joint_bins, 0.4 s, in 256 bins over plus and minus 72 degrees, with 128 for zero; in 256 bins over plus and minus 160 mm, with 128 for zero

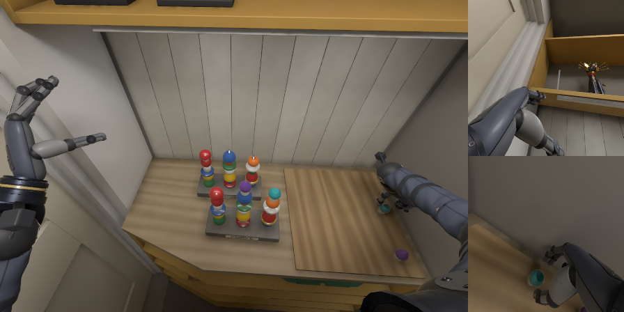R joints 20 59 -37 54 33 -71 110, 381 -700 69, 0 0 -100, -33 -94 0, 57, tips 14 11 124, 24 83 125, 6 83 125, -10 41 65, -21 40 59. L joints 4 34 -4 132 -11 -10 89, 517 182 554, 72 -69 -3, -41 -39 -82, 96, tips 15 12 123, 21 -106 124, 4 -106 125, -13 -107 122, -28 -104 102. Torso joints 896. Camera 127 -20 787, 66 -17 -73, -25 -97 0

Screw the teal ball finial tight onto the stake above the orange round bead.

129 125 127 124 127 130 128 122 129 133 128 127 124 128 128 124 128 128 128 128 128 128 128 128 128 128 128 128 128 128 255 128 128 128 128 128 128 128 128 128 128 128 128 128 128 128 128
